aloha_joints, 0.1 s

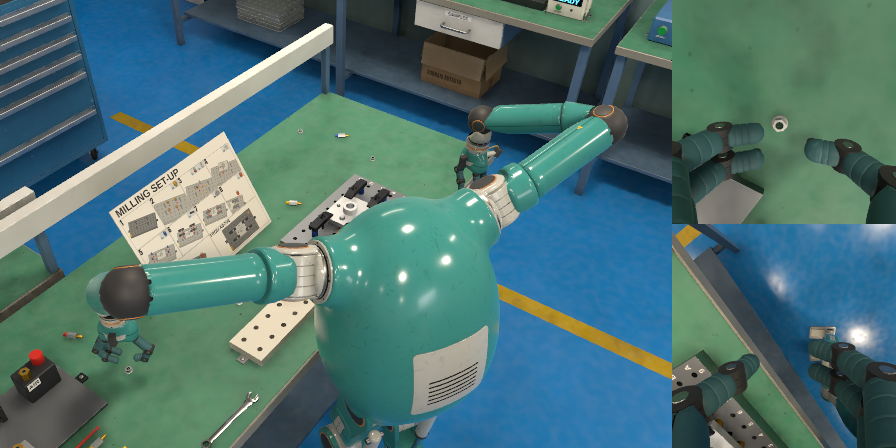R joints 66 113 -68 132 101 -71 -144, 281 -399 159, 1 1 -100, -100 0 -1, 42, tips 0 -30 146, 12 28 146, -12 29 147. L joints 65 117 -101 110 -79 46 -122, 229 575 44, 3 0 -100, -53 -85 -2, 30, tips 0 24 130, 12 -23 131, -12 -23 131. Torso joints 489. Base. Camera -839 592 1311, 67 -35 -66, -45 -89 1
[1.140, 2.049, -1.769, 1.926, -1.371, 0.795, -2.122, 0.24, 0.000, 0.024, 0.130, 0.012, -0.023, 0.131, -0.012, -0.023, 0.131, 1.155, 1.971, -1.186, 2.307, 1.762, -1.241, -2.512, 0.33, 0.000, -0.030, 0.146, 0.012, 0.028, 0.146, -0.012, 0.029, 0.147, 0.489, 0.000, 0.000, 0.000]

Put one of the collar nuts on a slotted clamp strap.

[1.106, 1.978, -1.793, 1.871, -1.375, 0.754, -2.189, 0.24, 0.000, 0.024, 0.129, 0.012, -0.023, 0.130, -0.012, -0.023, 0.131, 1.155, 1.971, -1.186, 2.307, 1.762, -1.241, -2.513, 0.33, 0.000, -0.030, 0.146, 0.012, 0.029, 0.146, -0.012, 0.029, 0.147, 0.489, 0.000, 0.000, 0.000]
